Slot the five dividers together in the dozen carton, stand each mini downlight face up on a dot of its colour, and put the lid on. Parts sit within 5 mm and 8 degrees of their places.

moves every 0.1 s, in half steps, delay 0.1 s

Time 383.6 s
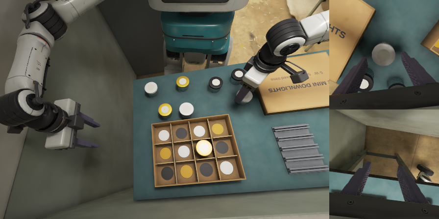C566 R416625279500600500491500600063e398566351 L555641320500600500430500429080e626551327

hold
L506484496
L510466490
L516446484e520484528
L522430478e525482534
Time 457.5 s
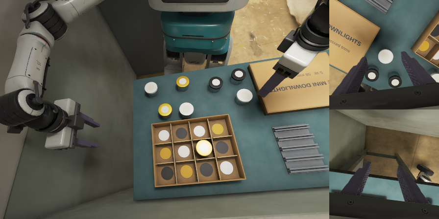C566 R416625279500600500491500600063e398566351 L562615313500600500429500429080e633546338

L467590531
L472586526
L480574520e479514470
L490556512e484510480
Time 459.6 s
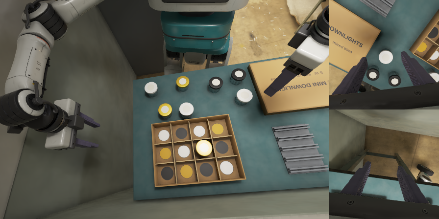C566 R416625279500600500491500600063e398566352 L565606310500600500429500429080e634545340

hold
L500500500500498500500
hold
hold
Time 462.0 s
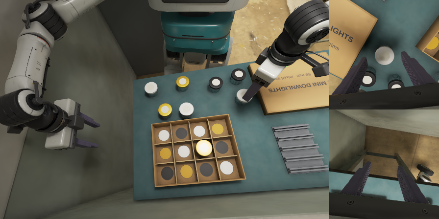C566 R416625279500600500491500600063e398566351 L559627316500600500430500429080e631549333

L528412474e512482526
L524426478e506480518
L516446482
L512464488
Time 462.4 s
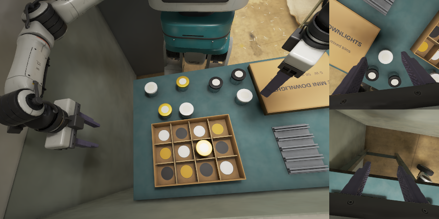C566 R416625279500600500491500600063e398566351 L564609310499600500430500429080e634546339

L506482494
L502494498
hold
hold
L494516506
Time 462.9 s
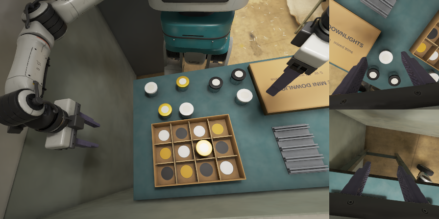C566 R416625279500600500491500600063e398566352 L566606309500600500430500429080e634545340

L486534512
L478554520
L472570526
L469584531e484506474
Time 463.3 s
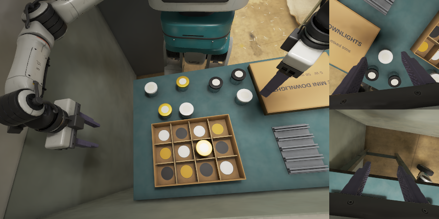C566 R416625279500600500491500600063e398566352 L563613312500600500430500429080e633546338

L469592533e477506468
L474586526e477512466
L480574520e481514470
L488556512e486516478
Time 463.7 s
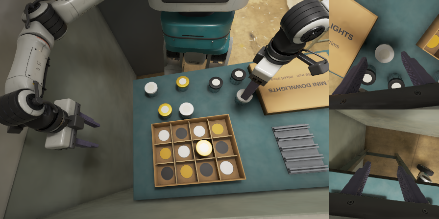C566 R416625279500600500491500600063e398566352 L556632318501600500430501429080e628547331

L494538506e494522486
L498520500
hold
hold
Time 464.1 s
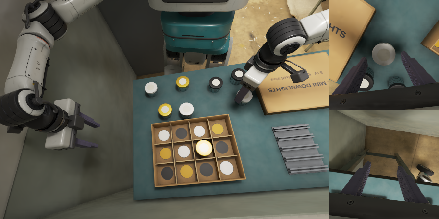C566 R416625279500600500491500600063e398566352 L555641320500600500430500429080e626551327

hold
L506484496
L510466490
L516446484
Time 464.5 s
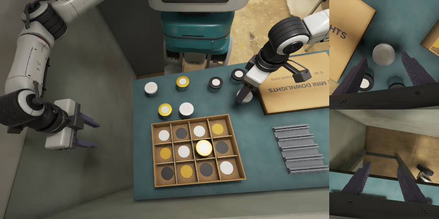C566 R416625279500600500491500600063e398566352 L556638319500600500430500429080e627551328

L522430480
L528414474
L530406471
L528412474e512482526
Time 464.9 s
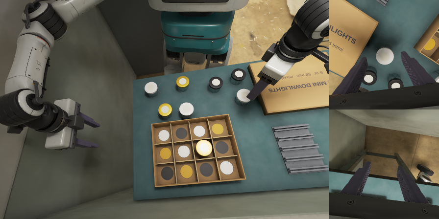C566 R416625279500600500491500600063e398566352 L561622314500600500430500429080e632549335

L524426478e506480518
L518444482
L512464488
L506482494
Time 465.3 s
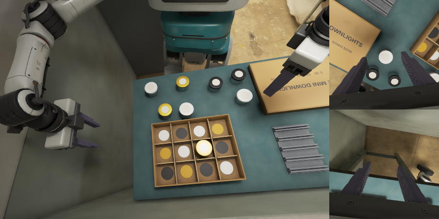C566 R416625279500600500491500600063e398566352 L565607310500600500430500429080e634546339

hold
hold
hold
L494516506
L486534512
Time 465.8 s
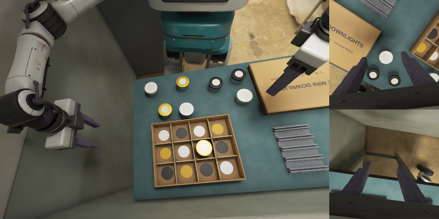C566 R416625279500600500491500600063e398566352 L566606309500600500430500429080e634546339

L478554520
L472570526
L469584531e488508476
L469592533e477508468
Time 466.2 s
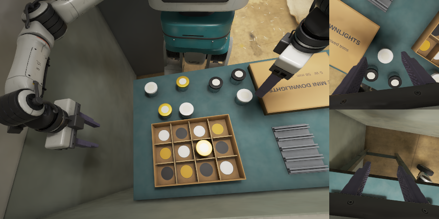C566 R416625279500600500491500600063e398566352 L561617314500600500430500429080e633547336

L474586526e479512468
L480574518e479514470
L488556510
L494538506
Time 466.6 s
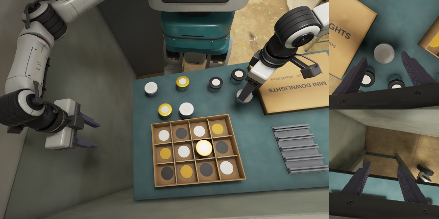C566 R416625279500600500491500600063e398566352 L556636319500600500430500429080e627549329

L498520502
hold
hold
hold
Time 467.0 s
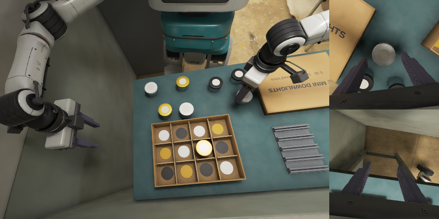C566 R416625279500600500491500600063e398566351 L555641320500600500430500429080e626551327

L504484496
L510466490
L518446484
L522430478
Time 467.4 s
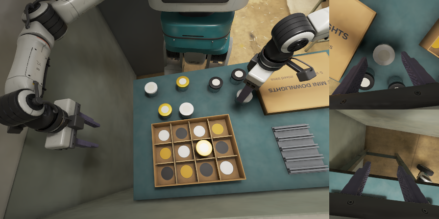C566 R416625279500600500491500600063e398566351 L556636318500600500430500429080e628551329

L526414474
L530406471e519480534
L528412474
L524426478
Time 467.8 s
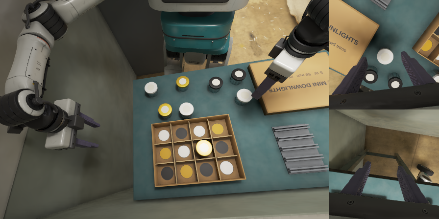C566 R416625279500600500491500600063e398566351 L562617313499600500430499429080e633548337

L518446482
L512464488
L506482494
L502494498
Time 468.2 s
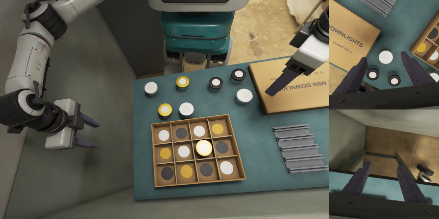C566 R416625279500600500491500600063e398566352 L565606309500600500430500429080e634546339

hold
hold
L494516506
L486534512
L480554520
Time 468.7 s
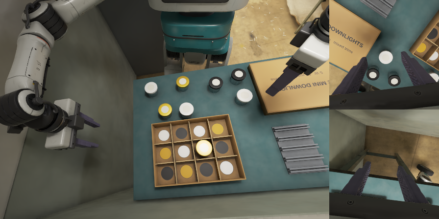C566 R416625279500600500491500600063e398566351 L565607310500600500430500429080e634546339

L472570526e492502484
L469584531
L469592533
L472586526
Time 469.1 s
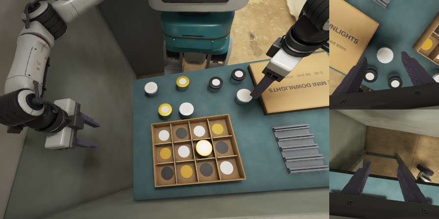C566 R416625279500600500491500600063e398566351 L560622315500600500430500429080e631547335

L480574518500502502500
L488556512e486512480
L494538506e490506488
L498518502
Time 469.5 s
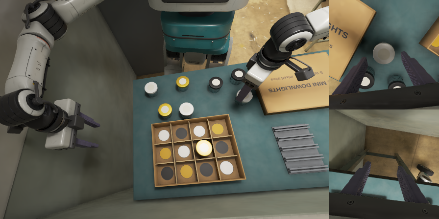C566 R416625279500600500491500600063e398566352 L555638320500600500429500429080e627550328

L500506500
hold
hold
L504484494
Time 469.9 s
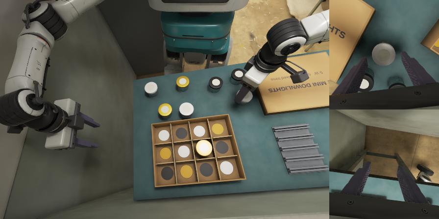C566 R416625279500600500491500600063e398566352 L555641320500600500429500429080e626551327

L510466490
L516446484
L522430478
L528414474
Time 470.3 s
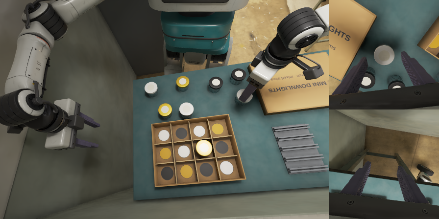C566 R416625279500600500491500600063e398566351 L557632317499600500429500429080e629550331

L530406471e519480534
L528412474
L524426478
L518446482
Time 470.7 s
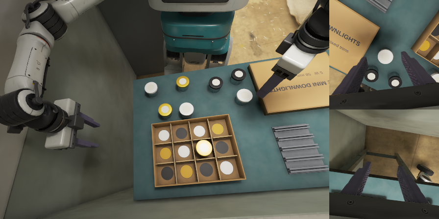C566 R416625279500600500491500600063e398566351 L563612312499600500429499429080e634547338

L512464488
L506482494
hold
hold
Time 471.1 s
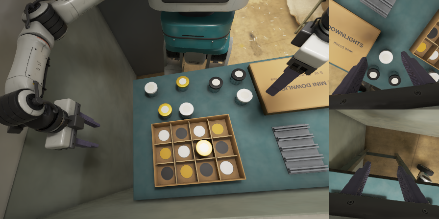C566 R416625279500600500491500600063e398566351 L566606309500600500429500429080e634546340

hold
L494514506
L486532512
L478554520
L472572526
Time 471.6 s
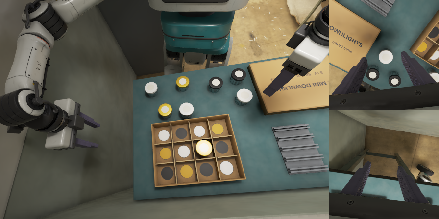C566 R416625279500600500491500600063e398566352 L564609311500600500429500429080e634546339

L471586531e484502476
L469590533e477504468
L472584526498500500500e475512464
L480574520e477516468
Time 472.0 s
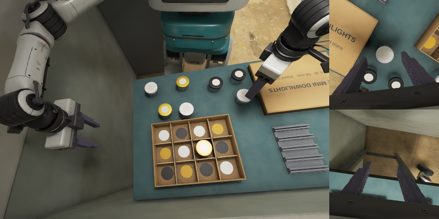C566 R416625279500600500491500600063e398566351 L558627317500600500429500429080e630547333

L488556510e486514478
L494538506
L498520502
L500506500
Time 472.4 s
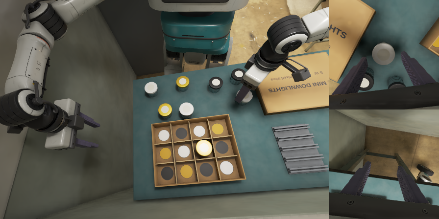C566 R416625279500600500491500600063e398566351 L555640320501600500429500429080e626550327

hold
hold
L504484494
L510466490
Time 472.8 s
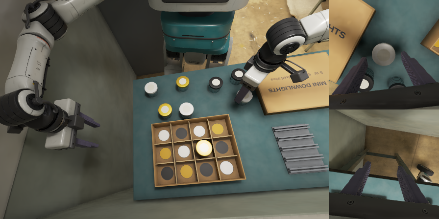C566 R416625279500600500491500600063e398566352 L555641320500600499429500429080e626550327

L516446484
L522430480
L528414474
L529406469e519482534
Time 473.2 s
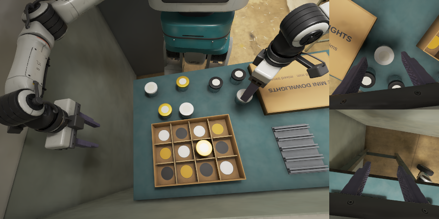C566 R416625279500600500491500600063e398566352 L558630317500600499429499429080e630549333

L528412474e510480526
L524426478e504484516
L516446482
L512464488
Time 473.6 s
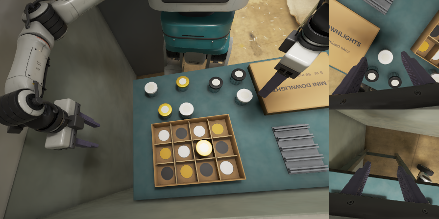C566 R416625279500600500491500600063e398566352 L564611311500600499429499429080e634546339

L506482494
hold
L500500500
hold
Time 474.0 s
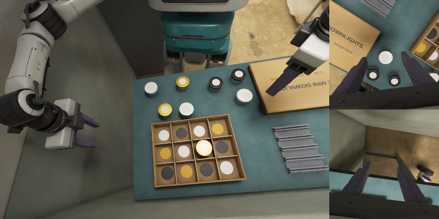C566 R416625279500600500491500600063e398566352 L565606309500600499429500429080e634545340

L500502502
L494516506
L488532512
L480552520
L472570526
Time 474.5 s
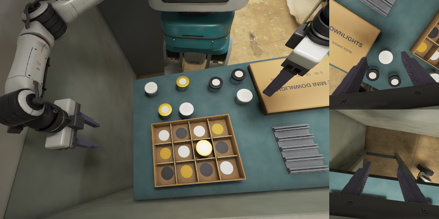C566 R416625279500600500491500600063e398566352 L564609311500600499429500429080e634545339

L469586531e484506474
L469592533e477506468
L474586526e477512466
L480574520502498502500e477516468
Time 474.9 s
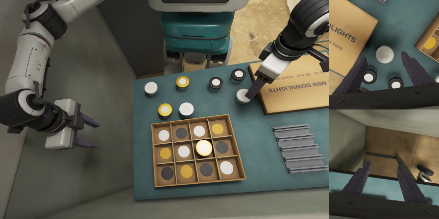C566 R416625279500600500491500600063e398566351 L558627317501600499429500429080e630547333

L488556512
L496538504
L500520502
hold
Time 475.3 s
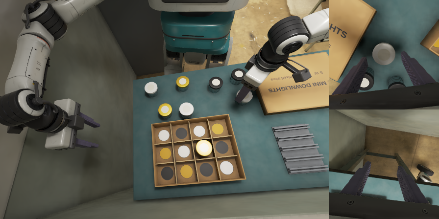C566 R416625279500600500491500600063e398566351 L555640320500600501430501429080e626550327

hold
hold
L504484494
L510466490
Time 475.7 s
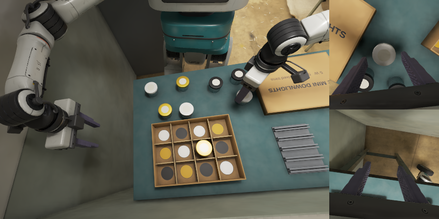C566 R416625279500600500491500600063e398566352 L555641320500600500430500429080e626551327

L516446484
L522430478
L526414474e523482536
L530406471e519480534
